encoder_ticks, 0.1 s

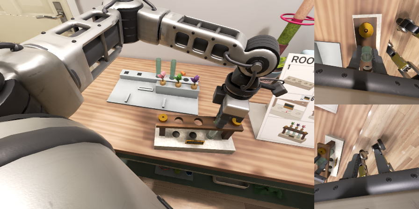R joints 117 42 -106 117 -71 83 91, 370 -139 231, 0 0 -100, -33 -94 0, 36. L joints 91 26 -95 104 -91 85 9, 405 59 133, 0 0 -100, -93 -36 0, 24. Torso joints 410. Base. Head 40 49. Camera 99 51 480, 50 42 -75, 64 -77 0
3379,2524,843,3382,1240,2996,3084,36,3080,2347,966,3235,1016,3015,2152,24,410,0,0,2048,2502,2606

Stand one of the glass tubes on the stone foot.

3379,2524,843,3381,1240,2997,3084,36,3077,2352,965,3239,1014,3010,2151,22,410,0,0,2048,2502,2606
